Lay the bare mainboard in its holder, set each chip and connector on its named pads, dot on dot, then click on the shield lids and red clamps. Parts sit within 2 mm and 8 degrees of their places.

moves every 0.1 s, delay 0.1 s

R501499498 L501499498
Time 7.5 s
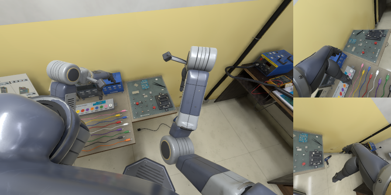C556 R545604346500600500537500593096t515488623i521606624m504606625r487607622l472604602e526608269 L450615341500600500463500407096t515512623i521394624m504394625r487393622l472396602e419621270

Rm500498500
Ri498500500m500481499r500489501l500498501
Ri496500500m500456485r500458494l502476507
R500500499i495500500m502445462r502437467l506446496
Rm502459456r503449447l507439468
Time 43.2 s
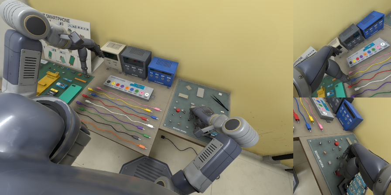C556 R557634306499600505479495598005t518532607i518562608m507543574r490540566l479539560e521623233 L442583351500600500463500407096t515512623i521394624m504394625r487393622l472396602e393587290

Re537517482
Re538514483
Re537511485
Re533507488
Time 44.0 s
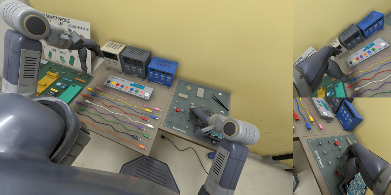C556 R557634306499600505479495598005t518532607i518562608m507543574r490540566l479539560e547631222 L442583351500600500463500407096t515512623i521394624m504394625r487393622l472396602e393587290

Re507500498
hold
R498500499500503500500
R491500500500507500500
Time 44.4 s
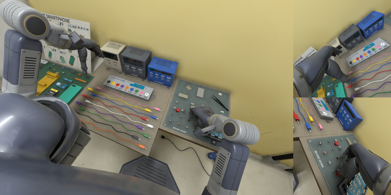C556 R556634306499600505481495598005t518532607i518562608m507543574r490540566l479539560e549631220 L442583351500600500463500407096t515512623i521394624m504394625r487393622l472396602e393587290

R481500500500514499500
R469500501500524499500
R461500503501530500500
R458500503502532500500
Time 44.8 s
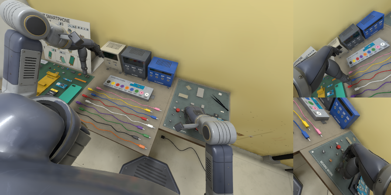C556 R544634307501600505513495599005t518532607i518562608m507543574r490540566l479539560e553631218 L442583351500600500463500407096t515512623i521394624m504394625r487393622l472396602e393587290

R463500503502529500500e480500517
R475501502501521500500
R487501501501512500500
R494501499500505500500
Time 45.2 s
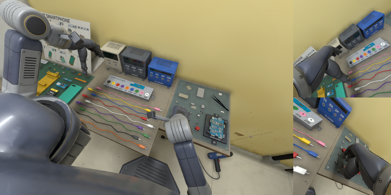C556 R532635308503600506544493590005t518532607i518562608m507543574r490540566l479539560e547631224 L442583351500600500463500407096t515512623i521394624m504394625r487393622l472396602e393587290

R500501498
hold
hold
hold
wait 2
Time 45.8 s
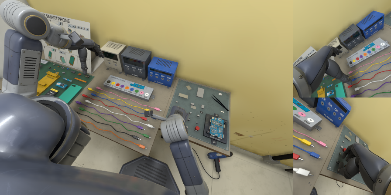C556 R532635308503600506545493589005t518532607i518562608m507543574r490540566l479539560e546631224 L442583351500600500463500407096t515512623i521394624m504394625r487393622l472396602e393587290

R500506500
R500513500
R500513499500499500500
R501509499
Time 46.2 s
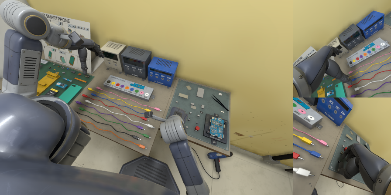C556 R531639309503600506544493589005t518532607i518562608m507543574r490540566l479539560e549631222 L442583351500600500463500407096t515512623i521394624m504394625r487393622l472396602e393587290

R501506499
R500504500
R500502499
hold
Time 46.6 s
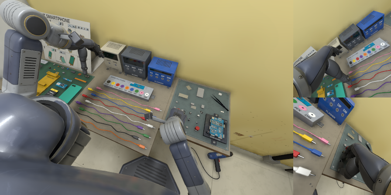C556 R531641309503600506544494590005t518532607i518562608m507543574r490540566l479539560e550631222 L442583351500600500463500407096t515512623i521394624m504394625r487393622l472396602e393587290

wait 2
Rt500505500i501495500
hold
Ri501495500
Ri500495500
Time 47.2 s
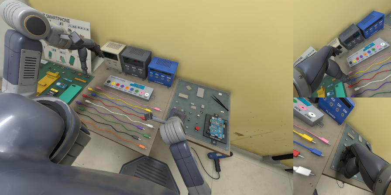C556 R531641309503600506544494590000t518536607i519558608m507544574r490540566l479539560e550631222 L442583351500600500463500407096t515512623i521394624m504394625r487393622l472396602e393587290

Rt500497500i500499500
Rt500499499i500499499m500500498r500500498l500500498
R501499499m500500497r500500497
R501497499t500502499i500497499m500500497l501500497
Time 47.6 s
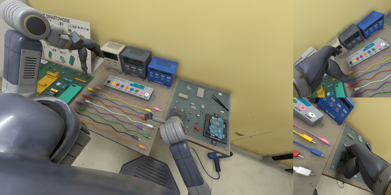C556 R531641309503600506544494590000t518535606i519556608m507544573r490540565l479539559e550631222 L442583351500600500463500407096t515512623i521394624m504394625r487393622l472396602e393587290

R504493497m500500497r500500497
R510490493m500500497r500501498l501501498
R518491489499500501500t500502499r500501498
R526496485498500501500l500501499
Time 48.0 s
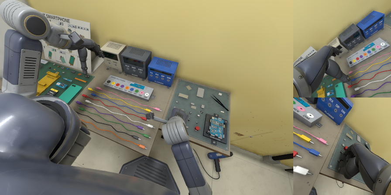C556 R535638307503600506544494590000t517535606i519554607m507544569r490541562l479539556e552631221 L442583351500600500463500407096t515512623i521394624m504394625r487393622l472396602e393587290

R528502484t500503499
R522508487499500501500
R513510492
R506508496
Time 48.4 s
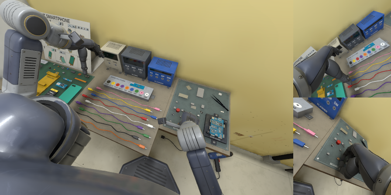C556 R544640301502600503544496590000t517536606i519554608m507544569r490541561l479540555e561631214 L442583351500600500463500407096t515512623i521394624m504394625r487393622l472396602e393587290

R501505499
hold
R500500499
hold
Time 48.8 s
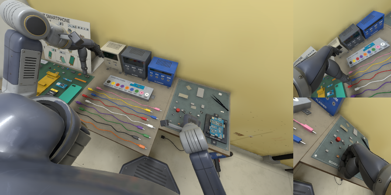C556 R545642301502600503544497590000t517536606i519554608m507544569r490541561l479540555e562630213 L442583351500600500463500407096t515512623i521394624m504394625r487393622l472396602e393587290

hold
Rt500501499
Rt501500500i500499500
Rt500498500i500502500
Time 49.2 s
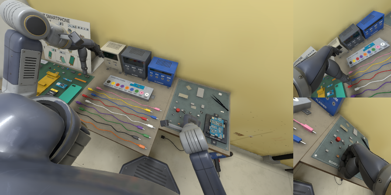C556 R545642301502600503544496590000t517535606i519554608m507544569r490541561l479540555e562630213 L442583351500600500463500407096t515512623i521394624m504394625r487393622l472396602e393587290

Rt500497500i500503500
Rt499496500i499506500
Rt500497500i499507500m500500502r500500502l500500502
Rm500499503l500499502
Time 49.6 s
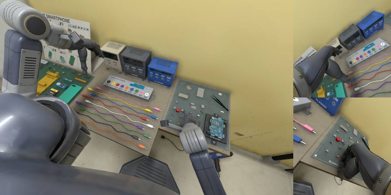C556 R545642301502600503544497590005t517532606i518560608m507544569r490541561l479540556e562630213 L442583351500600500463500407096t515512623i521394624m504394625r487393622l472396602e393587290

Rm500499503r500500502l500499503
Rm499500503r500500502
Rr500500502l500500502
Rm500501502r500500502
hold
Rr500499501
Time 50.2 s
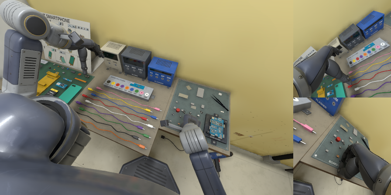C556 R545642301502600503544497590007t517531606i518563608m506544574r490541565l478539559e562630213 L442583351500600500463500407096t515512623i521394624m504394625r487393622l472396602e393587290

R500500499
R500502499
hold
R501501499
R501501499500501500500
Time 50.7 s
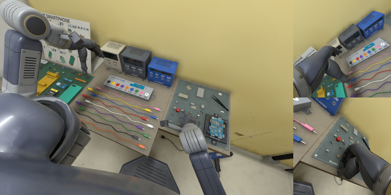C556 R545643301502600503544496590007t517531606i518563608m507544574r490540566l478539559e562630213 L442583351500600500463500407096t515512623i521394624m504394625r487393622l472396602e393587290

hold
hold
Rt500504500i500496500
Rt500505500i500495500
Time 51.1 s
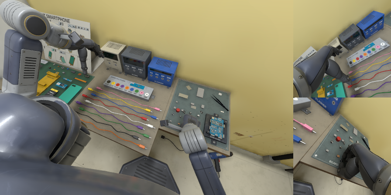C556 R545643301502600503545497589006t517532606i518562608m507544574r490540566l478539559e562630213 L442583351500600500463500407096t515512623i521394624m504394625r487393622l472396602e393587290

hold
Ri500495500
Ri500496500
Rt500501500i500496500
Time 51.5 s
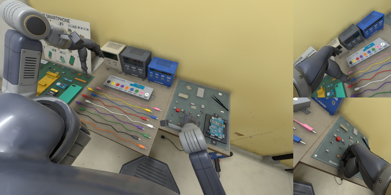C556 R545643301502600503545496589000t517536606i519557608m507544574r490540566l478539559e562630213 L442583351500600500463500407096t515512623i521394624m504394625r487393622l472396602e393587290

Rt500498500i500499500
Rt500500499i500498499m500500499r500501498l501500499
R500500498t501502498i501497498m500500497r500500497l501500497
R500497498i501496499r500500497
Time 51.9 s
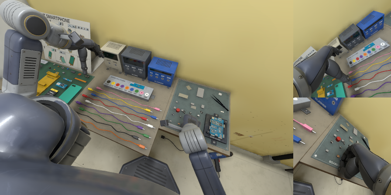C556 R545643301502600503545497589000t518535606i519556607m507544573r490540564l479539558e562630213 L442583351500600500463500407096t515512623i521394624m504394625r487393622l472396602e393587290

R501492499t500503499m500500497r500500497l500500497
R505486499m500500497r500500497l500500498
R512482498t500504499i500496498m500500497r500500497l500500498
R523485497m500500497r500500497l500501498
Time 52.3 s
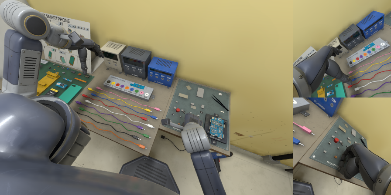C556 R548637301502600503545496589000t518535606i519555608m507544569r490540561l479539555e559631215 L442583351500600500463500407096t515512623i521394624m504394625r487393622l472396602e393587290

R533490496500499500500m500500497r500501498l500501498
R543495495
R548498494m500501498r500501499l500501498
R550499494
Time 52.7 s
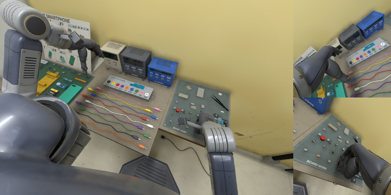C556 R565635299502600503544497590000t518535606i519555608m507544566r490541559l478541553e560630211 L442583351500600500463500407096t515512623i521394624m504394625r487393622l472396602e393587290

R549499495
R544500496m500500499r499501499
R538501496
R527501496
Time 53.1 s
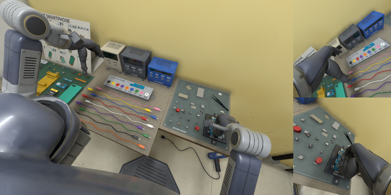C556 R585635298501600503544497590000t518535606i519555608m507545565r490542558l478541552e554631214 L442583351500600500463500407096t515512623i521394624m504394625r487393622l472396602e393587290

R516502497
R507502498
R502501499
hold
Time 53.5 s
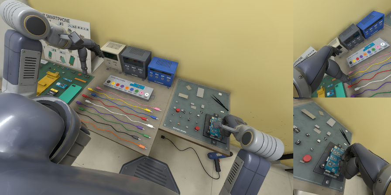C556 R589636297502600503544497590000t518535606i519555608m507545564r490542557l478541552e553631215 L442583351500600500463500407096t515512623i521394624m504394625r487393622l472396602e393587290

hold
hold
R500500499
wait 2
R501501499500499500500
R501502499
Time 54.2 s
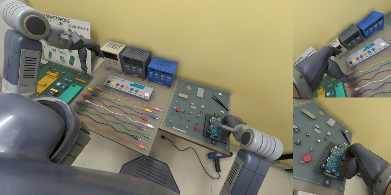C556 R589636297502600503543497590000t518535606i519555608m507545564r490542557l478541552e553631215 L442583351500600500463500407096t515512623i521394624m504394625r487393622l472396602e393587290

R501502499
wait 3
R500500499
hold
hold
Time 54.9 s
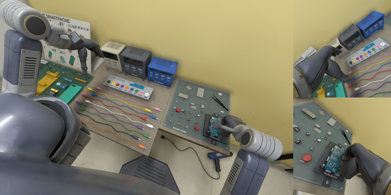C556 R589637297502600503543497590000t518535606i519555608m507545564r490542557l478541552e553631214 L442583351500600500463500407096t515512623i521394624m504394625r487393622l472396602e393587290

R500500498t500503499i500498499
Rt500501500i500499500
R500500499t500498500i500502500
Rt500496500i500503500
Rt500495500i499506500m500500501
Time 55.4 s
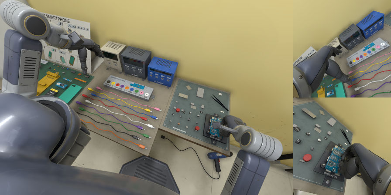C556 R589637297502600503543497590001t517534606i519556608m507545564r490542557l478541552e554631213 L442583351500600500463500407096t515512623i521394624m504394625r487393622l472396602e393587290

Rt500498500i499506500m500499505r500500502l501498502
Rm500500506r501497504l501497503
Rm500500506r500499506l500499505
Rm499500505l500500504
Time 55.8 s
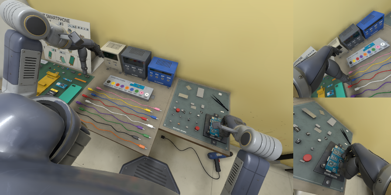C556 R589637297502600503543497590007t517531606i518562608m507544569r490540560l479539554e554631213 L442583351500600500463500407096t515512623i521394624m504394625r487393622l472396602e393587290

Rr500501503
R501498499r500500502l500500502
R501496499m500500501r500500502
R498494500l500500502
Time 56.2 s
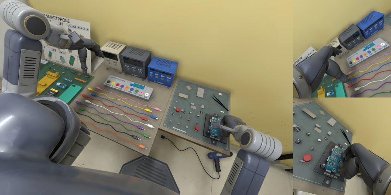C556 R589636297502600503543497590007t517532606i518563608m506544573r490541565l478539558e553631215 L442583351500600500463500407096t515512623i521394624m504394625r487393622l472396602e393587290

R493493501r500500501l501500501
R485495505m500500501
R475498509
R465499513
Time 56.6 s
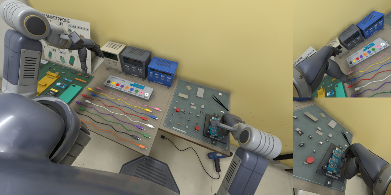C556 R584634299502600503543497590007t517532606i518563608m506543574r490541566l479539559e553631216 L442583351500600500463500407096t515512623i521394624m504394625r487393622l472396602e393587290

R456499516
R450500519
R448500520e483500518
R448499520
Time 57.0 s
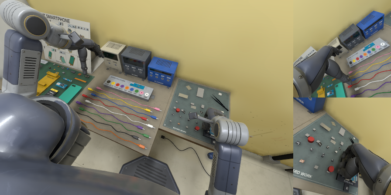C556 R564634307502600503543496590007t517532606i518563608m506543574r490541566l479539559e549631222 L442583351500600500463500407096t515512623i521394624m504394625r487393622l472396602e393587290

R448500519
R454500517
R461500514
R471501510
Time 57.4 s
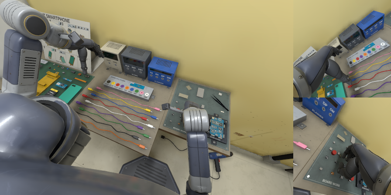C556 R542634315502600503543497590007t517532606i518563608m506543574r490541566l479539559e539630229 L442583351500600500463500407096t515512623i521394624m504394625r487393622l472396602e393587290

R482502506
R491502503
R497502500
R500501499
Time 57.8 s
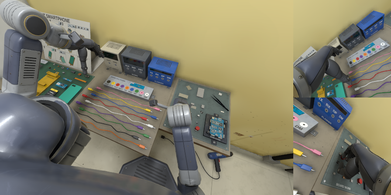C556 R535635318502600503543497590007t517532606i518563608m506543574r490541566l479539559e537629230 L442583351500600500463500407096t515512623i521394624m504394625r487393622l472396602e393587290

R501500499500501500500
hold
hold
R501506499500499500500
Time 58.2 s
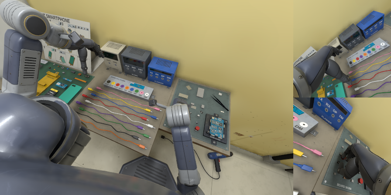C556 R535635318502600503544497590007t517531606i518563608m506543574r490541566l479539559e537629230 L442583351500600500463500407096t515512623i521394624m504394625r487393622l472396602e393587290

R501512499
R501513499
R501510499
R501507499
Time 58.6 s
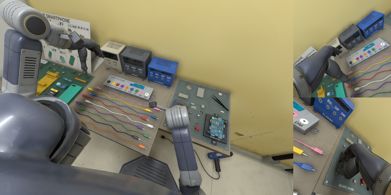C556 R535640318502600502543497590007t517532606i518563608m506543574r490541566l479539559e540630228 L442583351500600500463500407096t515512623i521394624m504394625r487393622l472396602e393587290

R500504499
R500501499
hold
hold
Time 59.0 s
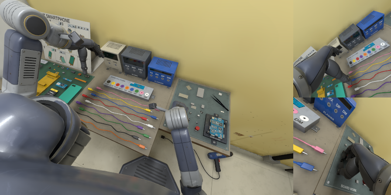C556 R535641318502600503543497590007t517532606i518563608m506543574r490541566l479539559e541630227 L442583351500600500463500407096t515512623i521394624m504394625r487393622l472396602e393587290

Rt500505500i501495500
hold
Ri501495500
Ri500495500
Ri500495500
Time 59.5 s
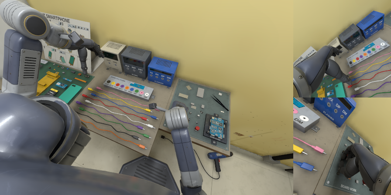C556 R535641318502600503543497590000t517536607i519557608m506543574r490541566l479539559e541630227 L442583351500600500463500407096t515512623i521394624m504394625r487393622l472396602e393587290

Rt500501500i500495500
Rt500502500i500499499
Rt500499499i500498498
Rt501501498i501497498m500500498r500500498l500500499
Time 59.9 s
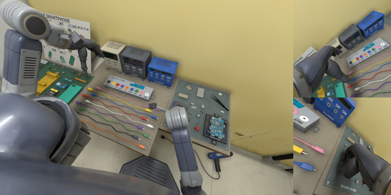C556 R535641318502600503543497590000t517537607i519555608m506543574r490541566l479539559e540630228 L442583351500600500463500407096t515512623i521394624m504394625r487393622l472396602e393587290

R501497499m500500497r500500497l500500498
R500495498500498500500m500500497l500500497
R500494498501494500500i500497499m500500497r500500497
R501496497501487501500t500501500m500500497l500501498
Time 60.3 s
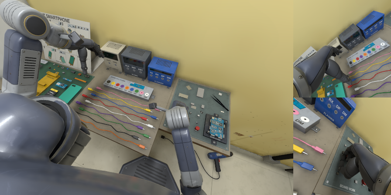C556 R535640318502600503540496592000t518537605i519552607m506543571r490541563l479539556e541630227 L442583351500600500463500407096t515512623i521394624m504394625r487393622l472396602e393587290

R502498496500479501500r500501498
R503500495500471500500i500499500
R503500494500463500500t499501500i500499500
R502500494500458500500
